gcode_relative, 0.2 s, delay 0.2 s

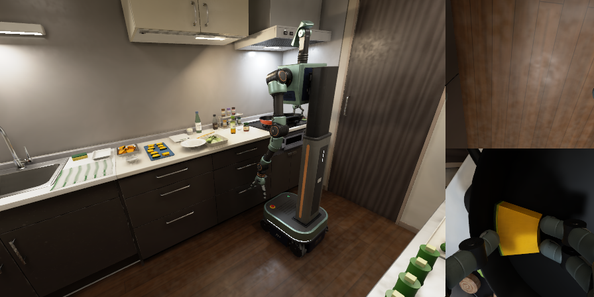R 444 -649 935, -22 -22 -95, 68 67 -31, 35, tips 0 -27 145, 12 26 146, -12 26 146. L 139 315 504, 10 9 -99, -99 4 -9, 126, tips 0 75 145, 12 -74 147, -12 -74 147. Base. Camera -714 1209 1359, 77 -52 -36, -58 -81 -6

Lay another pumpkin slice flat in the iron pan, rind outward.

T1 G91 G1 X2.3 Y-0.5 Z26.4 A4.2 B-3.3 C3.5 S42.0
T1 M100 (thumb) 0.0 -1.3 0.0
T1 M100 (index) 0.0 1.7 0.0
T1 M100 (middle) 0.0 1.6 0.0
